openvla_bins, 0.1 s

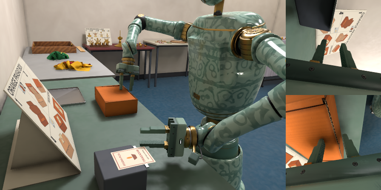R -87 -35 1125, -8 99 -8, 90 10 43, 43. L 3 126 656, -100 -2 -7, 4 -94 -33, 33. Base. Camera 428, 4 -94 -34

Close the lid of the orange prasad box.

128 130 128 128 128 127 99 136 132 120 132 118 109 77 128 128 128
